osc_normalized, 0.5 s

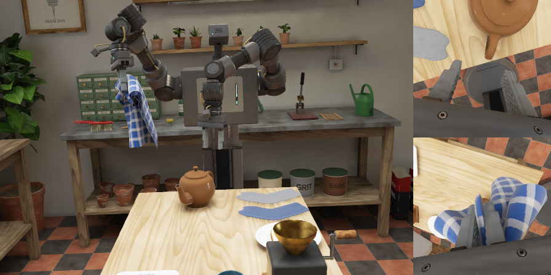R 620 -345 1321, 24 6 -97, -86 -45 -24, 10. L 509 -38 1067, 8 -5 -100, -49 -87 0, 55. Camera 2132 -11 1501, -97 -3 -24, -2 100 -5

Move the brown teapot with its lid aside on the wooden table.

[0.013, -0.027, -0.004, -0.010, -0.017, 0.041, 0.90, 0.010, -0.083, -0.203, -0.032, -0.068, 0.001, 0.00]
